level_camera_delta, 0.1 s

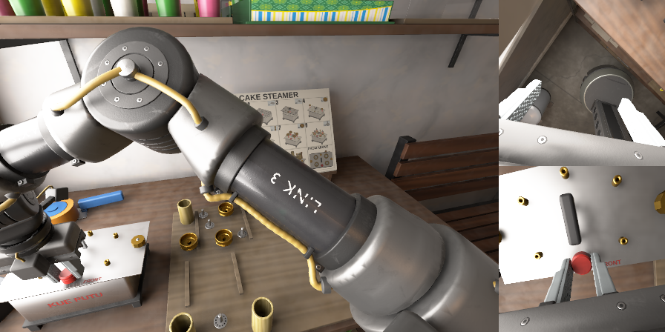R -348 405 268, -5 98 17, 96 0 28, 27. L -502 259 -57, 0 100 0, 76 0 65, 110. Base. Head -34 32. Camera 541, 0 52 85, 100 0 0

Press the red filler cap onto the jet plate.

R500509500500500500473 L500500500 B500500500
